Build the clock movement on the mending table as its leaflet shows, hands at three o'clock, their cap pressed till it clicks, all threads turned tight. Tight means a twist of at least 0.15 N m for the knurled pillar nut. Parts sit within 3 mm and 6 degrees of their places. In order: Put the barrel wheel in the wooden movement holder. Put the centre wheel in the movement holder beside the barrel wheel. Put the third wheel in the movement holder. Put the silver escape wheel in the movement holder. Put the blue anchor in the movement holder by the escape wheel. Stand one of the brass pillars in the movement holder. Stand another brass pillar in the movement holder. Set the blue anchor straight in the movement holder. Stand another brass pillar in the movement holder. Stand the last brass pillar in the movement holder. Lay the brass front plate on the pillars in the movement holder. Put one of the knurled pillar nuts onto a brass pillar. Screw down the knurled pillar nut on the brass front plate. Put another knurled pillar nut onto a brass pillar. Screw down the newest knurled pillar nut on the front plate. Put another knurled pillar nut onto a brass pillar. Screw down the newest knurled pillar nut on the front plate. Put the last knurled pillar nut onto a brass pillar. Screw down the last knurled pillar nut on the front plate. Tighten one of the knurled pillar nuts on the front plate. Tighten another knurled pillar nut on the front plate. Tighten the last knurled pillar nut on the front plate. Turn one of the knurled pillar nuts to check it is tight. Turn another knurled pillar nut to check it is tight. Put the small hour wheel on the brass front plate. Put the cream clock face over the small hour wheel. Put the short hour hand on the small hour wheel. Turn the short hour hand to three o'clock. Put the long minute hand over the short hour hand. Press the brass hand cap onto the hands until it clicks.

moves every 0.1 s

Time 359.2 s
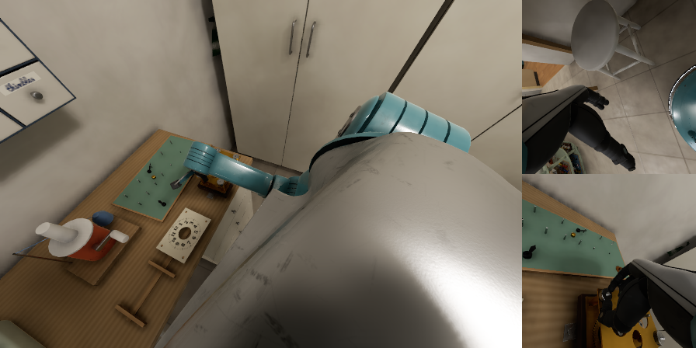C557 R446633335500600500449500586007t514531606i518562608m507545563e527608301 L450688172558577473581449529096t515512623i521394624m504394625e462596134

R498501498500518500500e488499501
R499501498500518500500t509518490i503483490e488497503
R498501498500515500500e490497502
R498501498500510500500
R498501498500507500500e494499501
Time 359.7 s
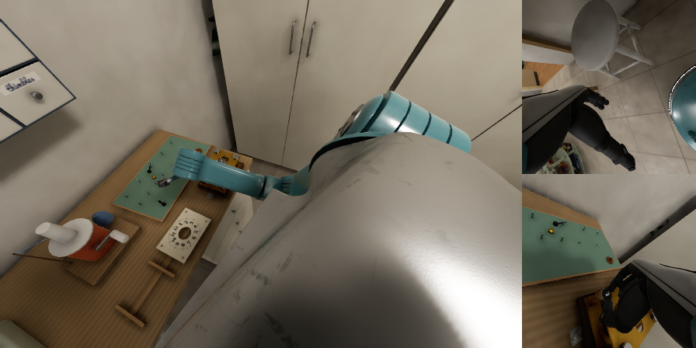C557 R446633335500600500474500596006t513531606i518562608m507545563e522607302 L450688172558577473581449529096t515512623i521394624m504394625e462596134

R497501498500507500500
R497501498500507500500
R496501498500507500500
R496501498500511500500
R496501498500515501500t510518490
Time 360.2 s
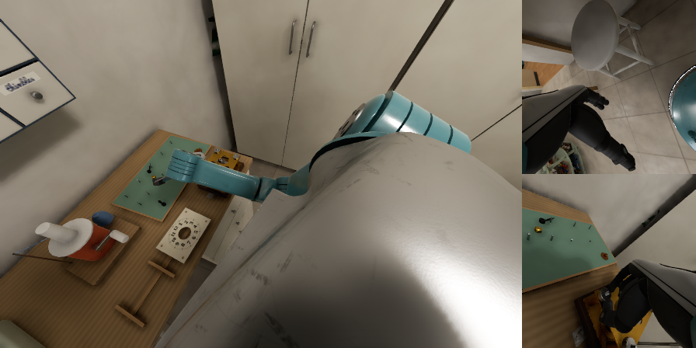C557 R447633335501600500485500599006t513532606i518561608m507545563e519607301 L450688172558577473581449529096t515512623i521394624m504394625e462596134

R495501498500511501500
hold
hold
R499501500500500500500
hold
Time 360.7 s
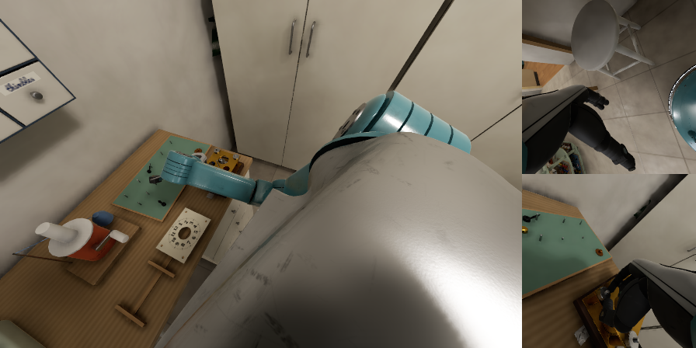C557 R448633335500600500498500600004t515533606i518560607m507545563e517607299 L450688172558577473581449529096t515512623i521394624m504394625e462596134

hold
hold
R499500500500500500500
hold
hold
hold
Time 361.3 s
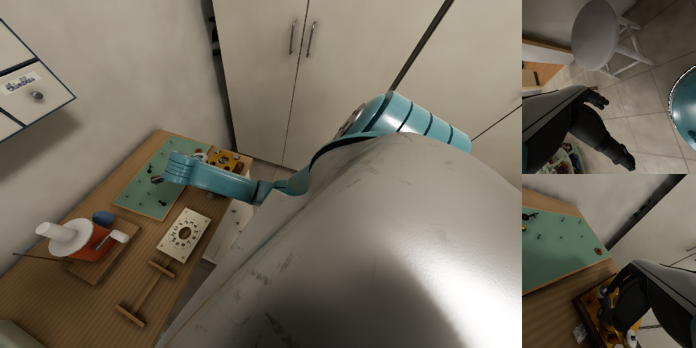C556 R449633335501600500498500600004t518533606i518560607m507545563e518607299 L450688172558577473581449529096t515512623i521394624m504394625e462596134

R500500500
hold
hold
Rt499518490i503485491
hold
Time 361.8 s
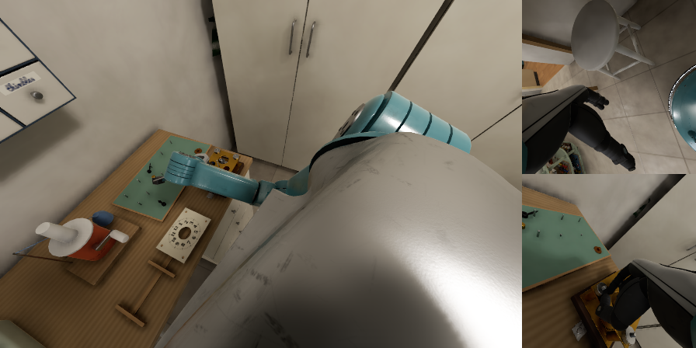C556 R450633335501600500498500600000t520536605i519555606m507545563e519608299 L450688172558577473581449529096t515512623i521394624m504394625e462596134

hold
Rt500517490i503486491
Rt502513493i502487493
Rt502513492m500501500
Rt502509495i502492495m500500502
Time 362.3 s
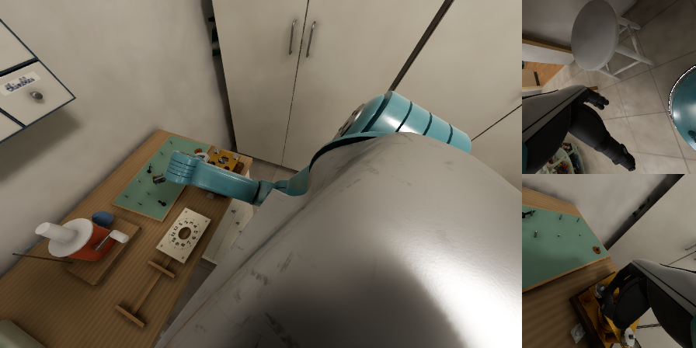C557 R450633335501600501499499600000t518541604i520551606m507545563e519607299 L450688172558577473581449529096t515512623i521394624m504394625e462596134

Rt500497500i499505500m500499506
Rt500487502i498516502m500499510
Rt500484503i498518503
Rt501484503i498515502
Rt500490501i499506501m500500503
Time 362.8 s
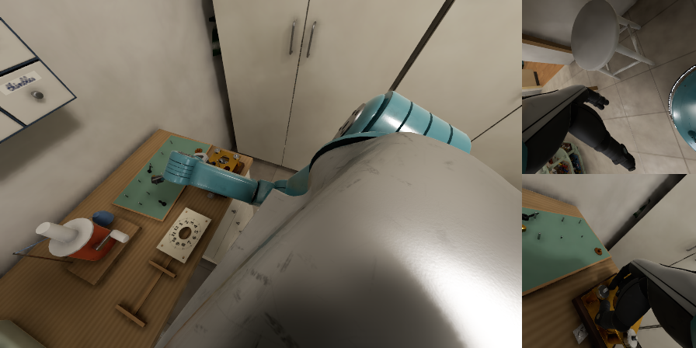C557 R449633335501600500498500600016t517526607i517569608m507544573e518607299 L451688172558577473581449529096t515512623i521394624m504394625e462596134

Rt500497500i500501500
R499500500i500499500
R495500500500496500500t500502500
R491500500499491501500i500498500
R492499500499486501500i500499500
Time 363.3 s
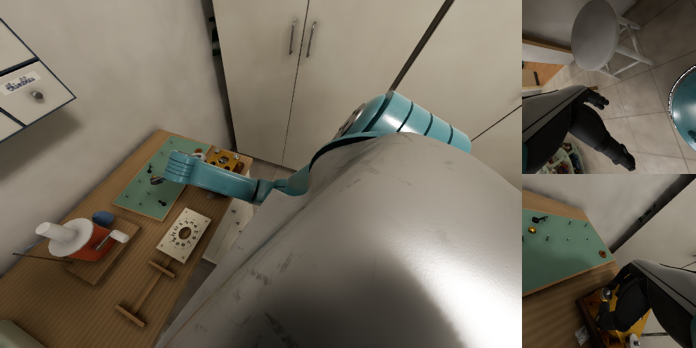C557 R446633335500600500490500599016t517525607i517568608m507544574e518607300 L451688172558577473581449529096t515512623i521394624m504394625e462596134

R496499501500483500500e513498515
R500500501500482500500e518498518
R501500500500481500500
R500500500500481500500
R500500500500481500500
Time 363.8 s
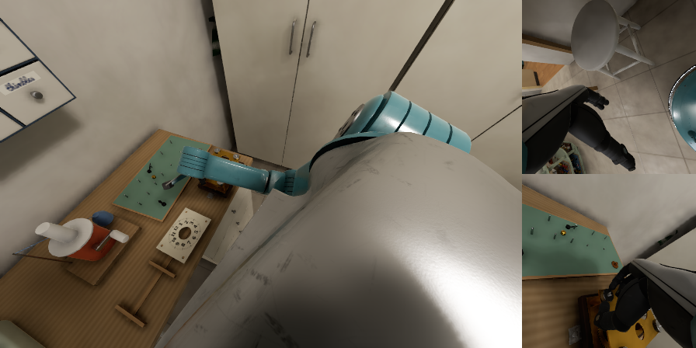C557 R446633335500600500457500590015t517525607i517568608m507544574e526606307 L451688172558577473581449529096t515512623i521394624m504394625e462596134

R500500501500482500500
R500500501500482501500
R500500500499481501500
R500500500499481500500
R499500500500482500500
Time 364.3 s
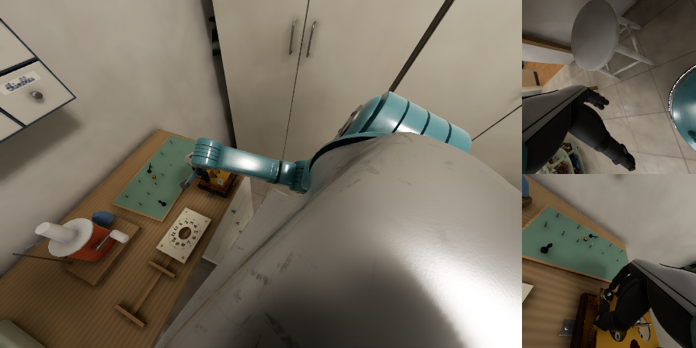C557 R446633335500600500429500570015t517525607i517568608m507544574e533604314 L451688172558577473581449529096t515512623i521394624m504394625e462596134

R499500501500483500500
R500500501500485500500
R500500501500488500500
R500501500
R500501500500498500500
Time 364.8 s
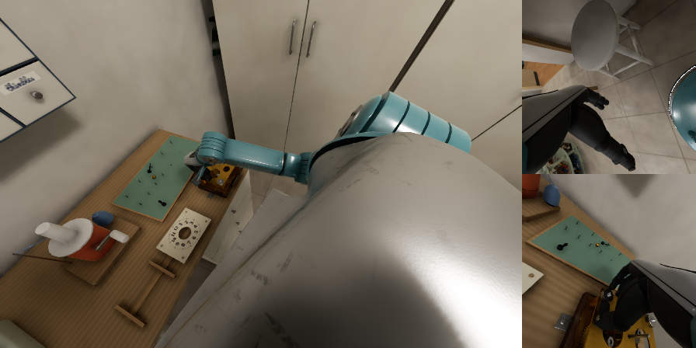C557 R446633335500600500416500555015t517525607i517568608m507544574e537601319 L451688172558577473581449529096t515512623i521394624m504394625e462596134

hold
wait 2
Rt500501500i500498500
Rt500504500i500495500
hold
Rt501504500i501495500
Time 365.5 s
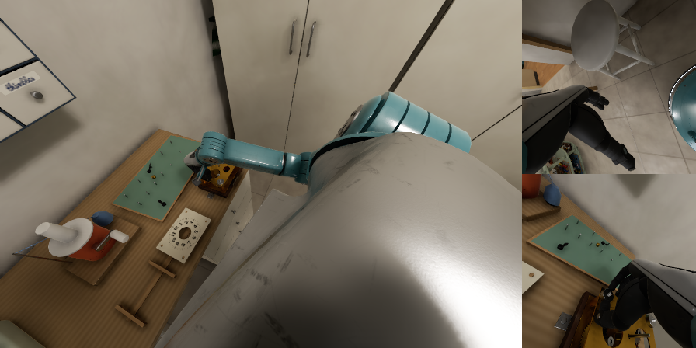C557 R446633335500600500416500554010t517528607i517564608m507544574e537601319 L451688172558577473581449529096t515512623i521394624m504394625e462596134

Ri500499500
Rt500501499
Rt500503497i501494497m500500499
Rt501510494i503487493m500500497
Rt502517492i504481489
Rm500500497
R500499499t501518492i503481489m500500497
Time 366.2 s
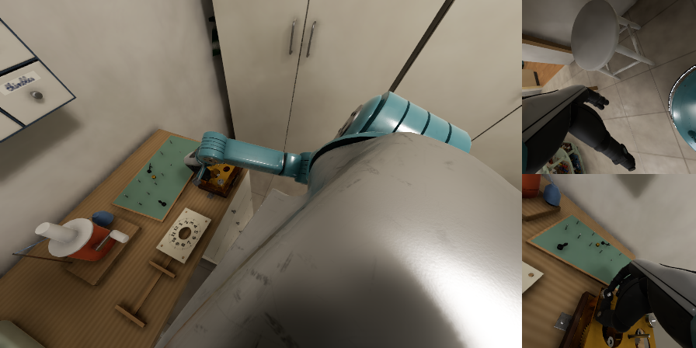C557 R446633335500600500416500554008t518530606i518563608m507544572e537601319 L451688172558577473581449529096t515512623i521394624m504394625e462596134

Rt502518491m500500497
Rm500500497
R500500499500506501500m500500497
R500500498500514501500e494505491
R500500499500518500500m500500497
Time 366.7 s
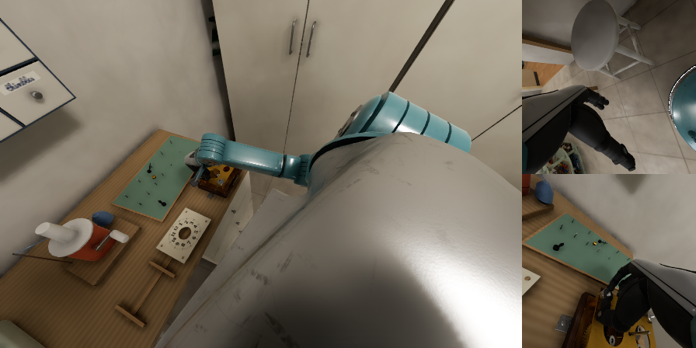C557 R446633335500600500421500562007t517531606i519563609m507544567e536602317 L451688172558577473581449529096t515512623i521394624m504394625e462596134

R500500499500519500500
R500501499500520500500i502480488m500500497
R501501500500520500500
R501501500500519500500
R501501500500519500500t508517491m500501499
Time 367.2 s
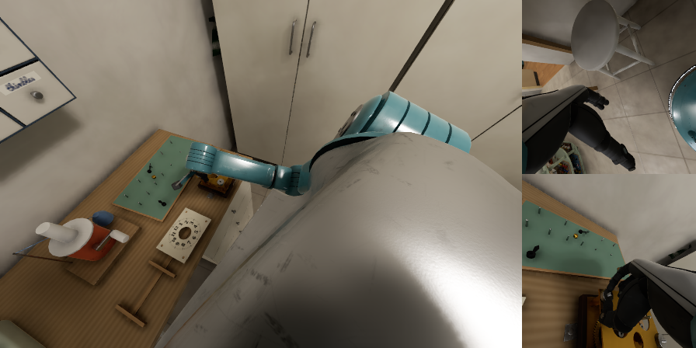C557 R446633335500600500447500585007t513531606i520562609m507544563e530605310 L451688172558577473581449529096t515512623i521394624m504394625e462596134

R500500499500515500500
R500500499500510500500
R500500499500508500500
R499501499500507500500
R499501499500507499500
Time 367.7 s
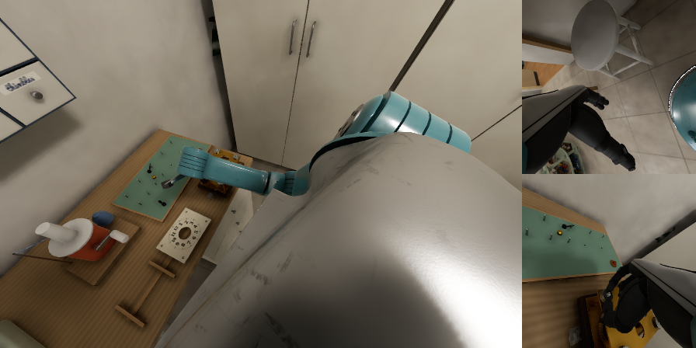C557 R446633335500600500464500593007t513531606i520562609m507545563e525606306 L451688172558577473581449529096t515512623i521394624m504394625e462596134

R500501499500507499500t510517491
R500501499500506500500
R500501499500506500500
R500501499500507500500
R500500500500499500500
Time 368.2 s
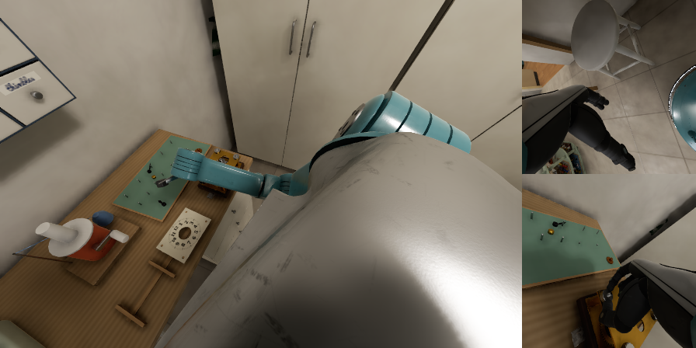C557 R446633335500600500474500596007t513531607i520562609m507545563e522607303 L451688172558577473581449529096t515512623i521394624m504394625e462596134

hold
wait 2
Rt509518490
Rt507513494i501486491
Rt502504498i500496498
Rt500499500i500501500
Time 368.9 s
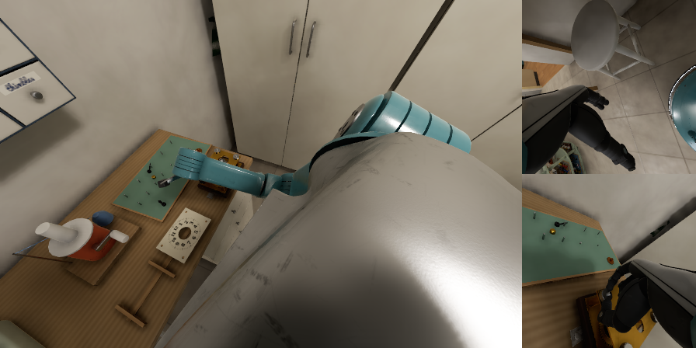C557 R446633335500600500471500596007t515531607i521562609m507545563e523607304 L450688172558577473581449529096t515512623i521394624m504394625e462596134

Rt499498500i499502500
Rt499497501i499502500
Rt500497500i500502500
Rt500493500i499507500m500499502
Rt501494500i498507499m500499506
Rt502496500m500499508
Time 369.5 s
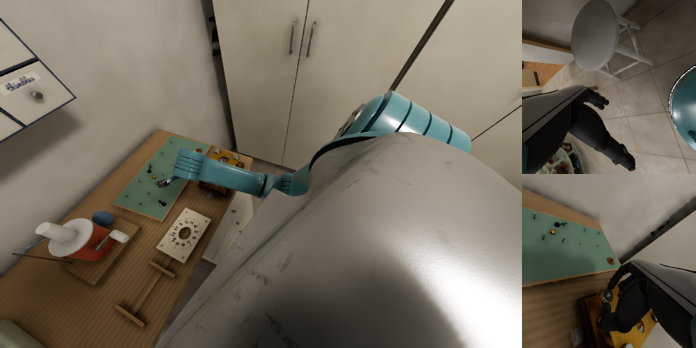C557 R446633335500600500472500596015t514525607i520568609m507544564e523607304 L451688172558577473581449529096t515512623i521394624m504394625e462596134

Ri497502499m500499507
R500497500m499500506
R500486500
R501476503500498500500
R504475510500494500500
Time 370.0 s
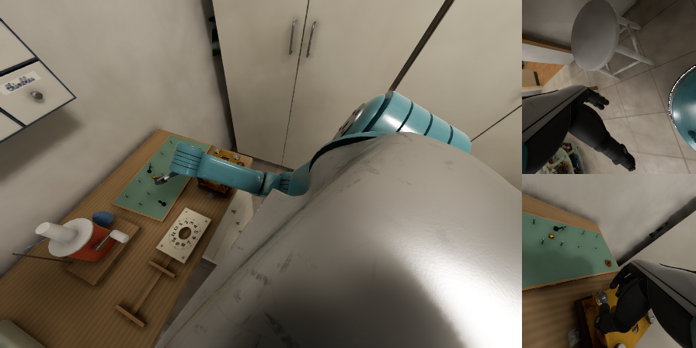C557 R446628335500600500471500596019t516523607i517571608m506543574e522606305 L451688172558577473581449529096t515512623i521394624m504394625e462596134

R507479519500489500500t501501500
R510488526500485500500
R511494529500483500500
R512498530500482500500
R512498531500482500500
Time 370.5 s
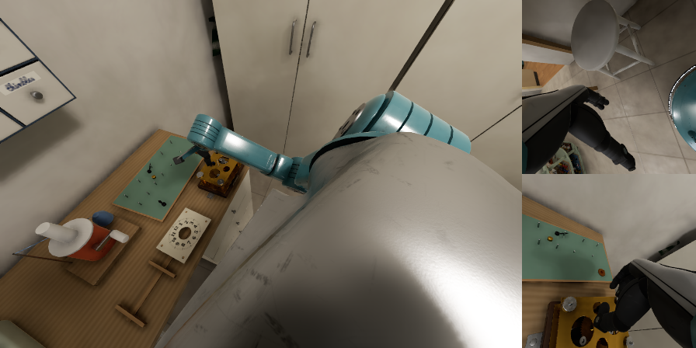C557 R451622348500600500446500584018t517524607i517571608m506543574e530602316 L451688172558577473581449529096t515512623i521394624m504394625e462596134

R512498531500482500500
R511499529500483500500e524485522
R510505525500485501500
R508512520500488500500
R505516512500493500500
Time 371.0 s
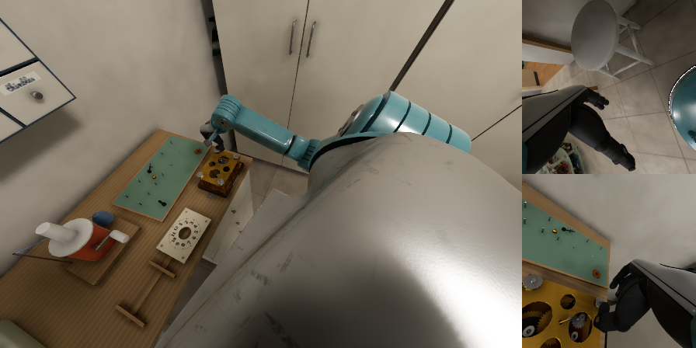C557 R456623362500600500426500567018t517524607i517571608m506543574e541596326 L450688172558577473581449529096t515512623i521394624m504394625e462596134

R502516505
R501510501
R500504499
hold
hold
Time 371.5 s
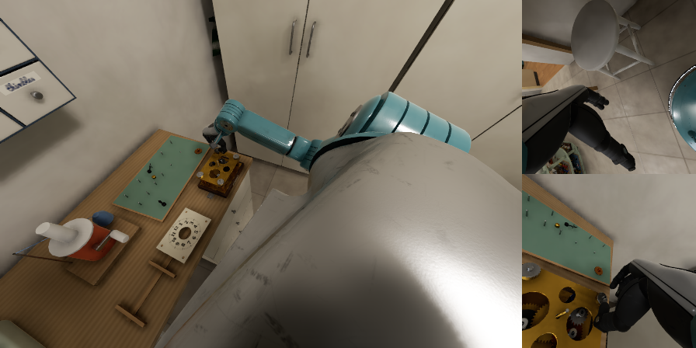C557 R457628364500600500423500564018t517524607i517571608m506543574e542596325 L450688172558577473581449529096t515512623i521394624m504394625e462596134

R499504500t500502499i500497500
R499509500t500503499i500496499
R500512500t500501500i500498500
R500511500t500503499i500496499
R500508500t501508497i502492497m501500497
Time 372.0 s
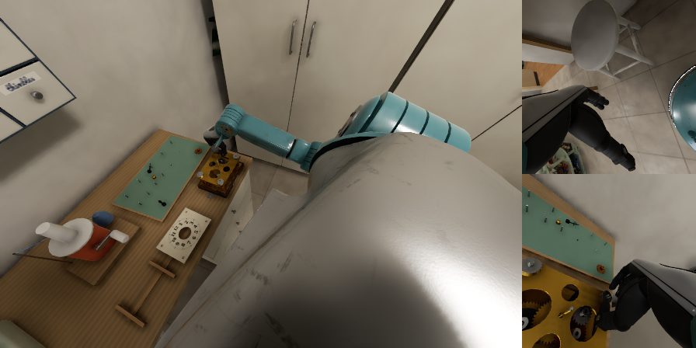C557 R456632364500600500423500564015t517526606i517568607m506543574e542597324 L451688172558577473581449529096t515512623i521394624m504394625e462596134

R500504500t500500499i500499500m500500501
Rt500498501i499503501m500500501
Rt500496502
hold
hold
Rt500505500i500495500
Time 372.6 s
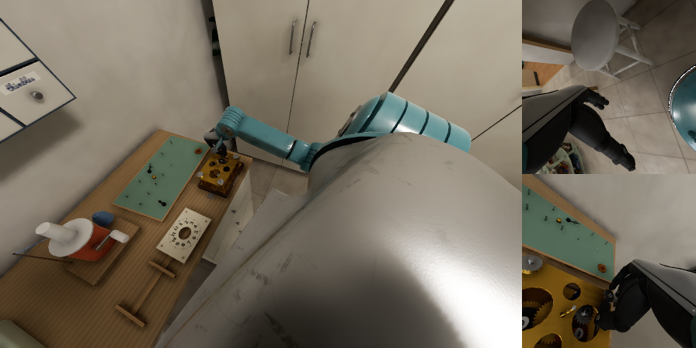C557 R456633364500600500423500564015t517526607i517568608m506543574e542597324 L451688172558577473581449529096t515512623i521394624m504394625e462596134

hold
hold
Ri501495500
Rt500500499i500497499
Rt501507496i502491495m500500498
Rt502514493i503485491m500500497
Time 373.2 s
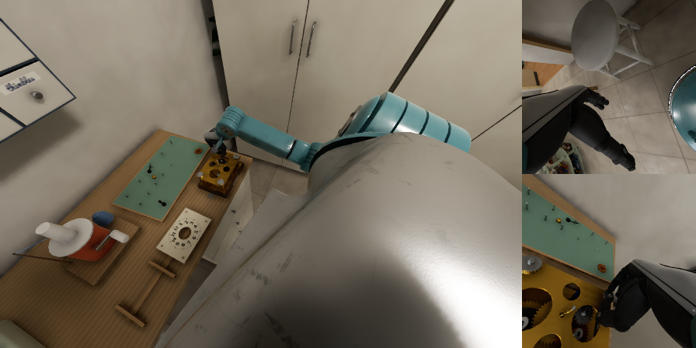C557 R457633364500600500423500564008t518530606i518563607m506543573e542597324 L451688172558577473581449529096t515512623i521394624m504394625e462596134

Rt502517492i504484491m500500497
Rt502519491i504482490m500500497
Rm500500497
Rt502519490m500500497
Ri502482490m500500497
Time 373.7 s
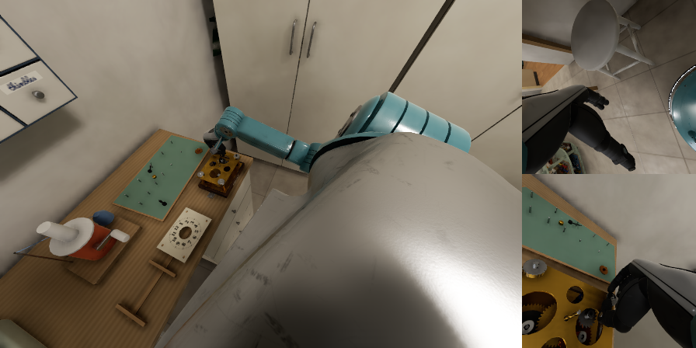C556 R456633363500600500423500563006t515531607i518561608m506543568e542597324 L451688172558577473581449529096t515512623i521394624m504394625e462596135

R505500505501505500500
R505501505501512500500t505519489m500500497
R505501505500515499500
R505501505500513499500t506519489m500500497
R506501505500510499500
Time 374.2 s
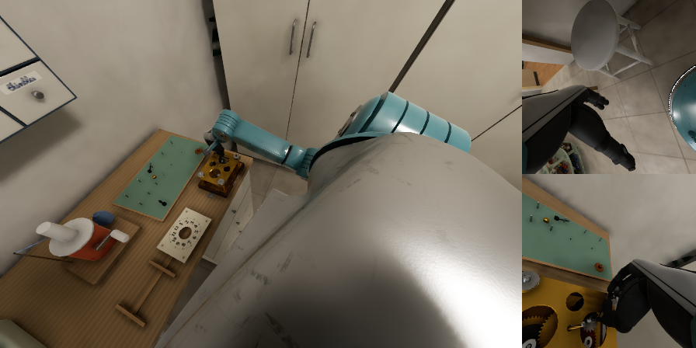C556 R455633363499600500434500575006t514531607i518561608m506543564e540600321 L451688172558577473581449529096t515512623i521394624m504394625e462596134

R506501505501508500500
R506501506501508500500m500501499
R506501506500508499500
R507501506500508499500
R507501506500508499500
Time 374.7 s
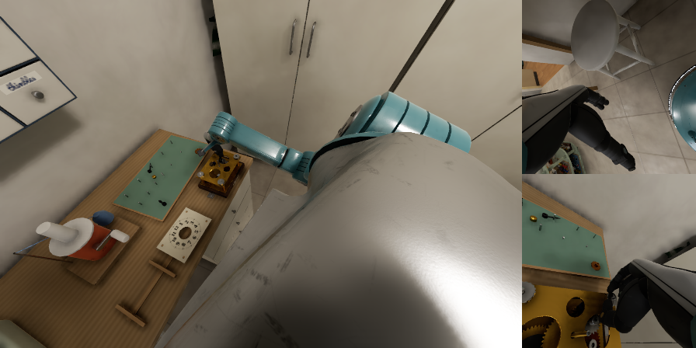C556 R455633363499600500442500582006t513531607i519561608m506544563e537601319 L451688172558577473581448529096t515512623i521394624m504394625e462596134

R507501505500509499500
R507501505500509499500t509519488m500501500
R508501506500508500500
R508501505501508500500
R501500500500499500500t507518489i503483489
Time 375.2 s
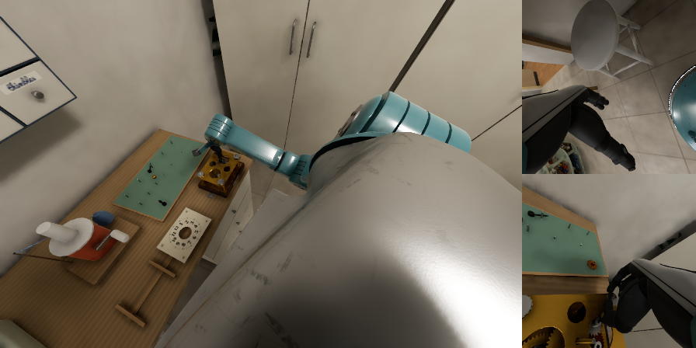C556 R455633363499600500452499588006t513532607i519561608m506545563e535602317 L451688172558577473581448529096t515512623i521394624m504394625e462596134

hold
hold
hold
hold
R506501504500505499500
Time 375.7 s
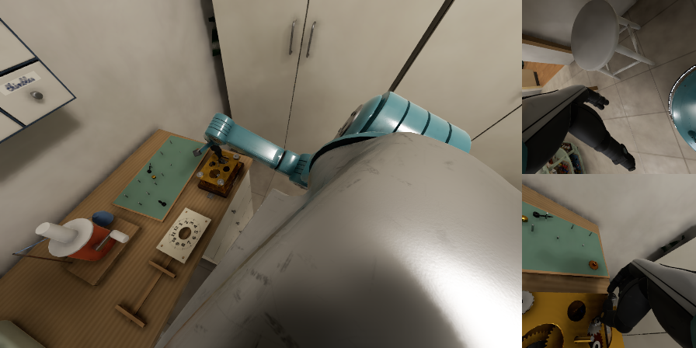C557 R455633362499600500449500586006t513532607i518561608m506545563e535602317 L451688172558577473581449529096t515512623i521394624m504394625e462596134

R509501506500510499500
R510501507501513499500
R510501506501514499500
R509501506500514499500
R510501505500514499500t502517490i503482489
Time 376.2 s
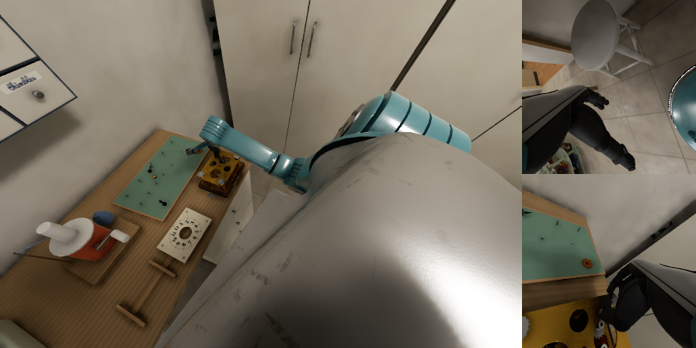C557 R455633363499600500467500594002t517534605i519559607m506545563e531603314 L451688172558577473581448529096t515512623i521394624m504394625e463596134

R511500505500514499500
R511501505500514499500
R511501505500514499500
R511501504500514499500
R511501504500514498500
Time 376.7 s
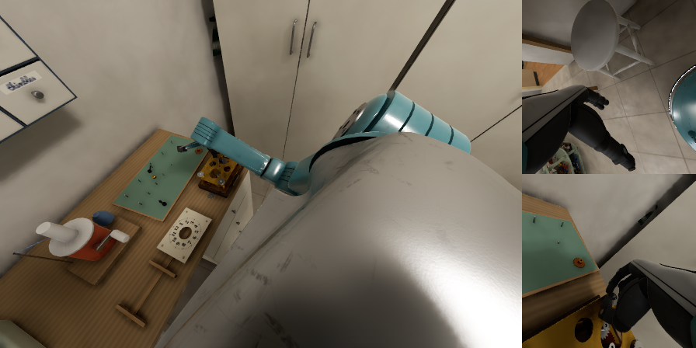C557 R455633363499600500488500599002t516534606i520558608m506545563e525604311 L451688172558577473581448529096t515512623i521394624m504394625e463596134

R512501504500514498500
hold
hold
hold
R502499500500500500500
hold
